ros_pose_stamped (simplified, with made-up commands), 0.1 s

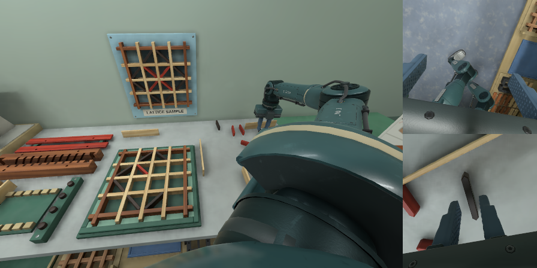R 246 -744 48, 0 0 -100, -79 -61 0, 26. L 308 387 147, 0 0 -100, 72 -69 0, 110. Base. Head -50 38. Camera 85 -66 495, 51 -60 -62, -77 -64 0
right_pose: {position: {x: 0.2464, y: -0.7441, z: 0.0479}, orientation: {x: 0.897, y: -0.441, z: 0.000, w: 0.000}}
right_gripper: {position: 0.0257}
left_pose: {position: {x: 0.3085, y: 0.3871, z: 0.1465}, orientation: {x: -0.919, y: -0.394, z: -0.002, w: 0.001}}
left_gripper: {position: 0.1100}
base: {forward: 0.0000, left: 0.0000, turn_left: 0.000}
head: {pan: -0.873, tilt: 0.663}

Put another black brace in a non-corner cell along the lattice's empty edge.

right_pose: {position: {x: 0.2459, y: -0.7445, z: 0.0345}, orientation: {x: 0.899, y: -0.438, z: -0.001, w: 0.000}}
left_pose: {position: {x: 0.3083, y: 0.3873, z: 0.1467}, orientation: {x: -0.919, y: -0.394, z: -0.002, w: 0.001}}
